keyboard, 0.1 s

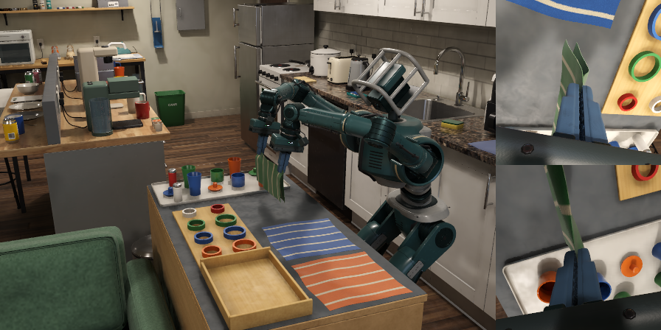R 36 617 1957, -19 97 -13, -93 -22 -31, 2. L 105 619 1758, -21 98 2, -93 -19 -30, 2. Base. Camera 811, -1 32 95, 100 2 0

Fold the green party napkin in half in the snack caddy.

R> x2 L> x2 B 0 4 0.0
